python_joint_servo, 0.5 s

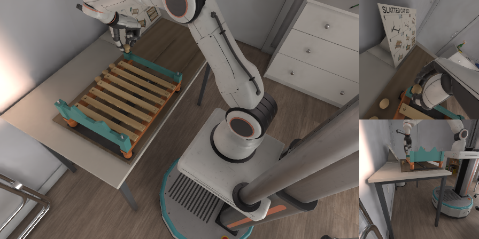R joints 4 41 79 -62 73 83, 722 -172 938, -1 1 -100, 5 -100 -1, 33, tips 20 38 177, 34 91 177, 9 93 178, -13 57 85, -31 57 77. Torso joints 541. Base. Camera 81 421 1617, 24 -48 -84, -83 -55 8
arm.servo_j([0.068, 0.710, 1.386, -1.082, 1.282, 1.455])
arm.gripper.move(0.033)
arm.move_thumb(0.020, 0.038, 0.177)
arm.move_index(0.034, 0.091, 0.177)
arm.move_middle(0.009, 0.093, 0.178)
arm.move_ring(-0.013, 0.057, 0.085)
arm.move_little(-0.031, 0.057, 0.077)
torso.move(0.541)
base.move(0.000, 0.000, 0.000)

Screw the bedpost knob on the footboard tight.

arm.servo_j([0.187, 0.502, 1.732, -0.880, 0.499, 1.005])
arm.gripper.move(0.011)
arm.move_thumb(0.021, 0.044, 0.176)
arm.move_index(0.034, 0.084, 0.178)
arm.move_middle(0.009, 0.088, 0.178)
arm.move_ring(-0.014, 0.057, 0.094)
arm.move_little(-0.030, 0.055, 0.085)
